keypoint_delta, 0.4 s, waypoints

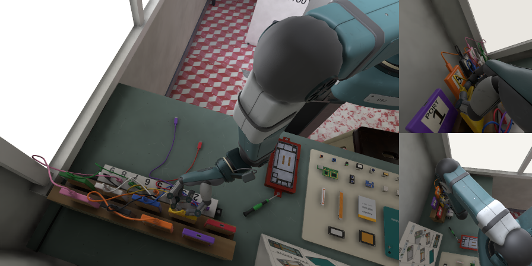R 4 632 95, -34 37 -86, -94 -4 35, 1, tips 19 35 106, 19 57 108, 7 45 63. Base. Camera 1599, 7 89 45, 100 -7 0

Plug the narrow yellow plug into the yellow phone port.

R502509499503500499495500502t501520488i504481487m500499500 B500500500
